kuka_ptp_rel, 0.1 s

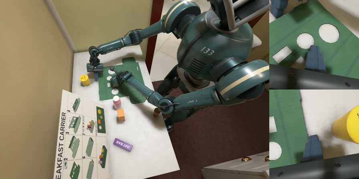R joints 40 34 -30 61 -115 74 -80, 579 -298 18, 23 37 -90, 97 -16 18, 0. L joints 43 -15 -72 55 -143 41 1, 451 -270 18, 29 -64 -71, -90 -43 2, 0. Torso joints 436. Base. Camera 511 305 791, -19 -47 -86, -93 36 1

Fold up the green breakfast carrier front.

R: PTP_REL {A1 0.04, A2 -0.04, A3 -0.02, A4 -0.22, A5 0.02, A6 -0.08, A7 -0.16}
L: GRIP(0.4)
